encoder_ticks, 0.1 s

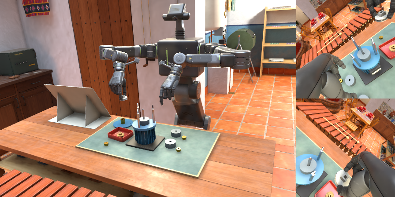R joints 98 38 -94 93 73 -60 50, 565 -114 1104, -2 10 -99, 97 23 0, 23, tips 15 20 124, 15 70 126, 7 45 63, -10 42 56, -22 41 51. L joints 91 42 -89 117 57 -74 76, 469 94 1073, -1 -11 -99, -100 10 -1, 47, tips 15 -5 125, 15 -89 125, 6 -44 74, -10 -40 66, -21 -39 60. Torso joints 375. Base. Camera 1573 611 1519, -82 -47 -33, -47 88 -7
3160,2476,982,3103,2877,1361,2615,23,15,20,124,15,70,126,7,45,63,-10,42,56,-22,41,51,3080,2524,1036,3376,2697,1210,2913,47,15,-5,125,15,-89,125,6,-44,74,-10,-40,66,-21,-39,60,375,0,0,2048

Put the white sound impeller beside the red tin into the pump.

3151,2397,993,3069,2876,1359,2615,8,16,32,122,16,59,123,7,44,63,-10,42,56,-21,41,52,3016,2553,1000,3412,2607,1227,2966,47,15,-5,125,15,-89,125,6,-43,74,-10,-40,66,-21,-39,59,375,0,0,2048
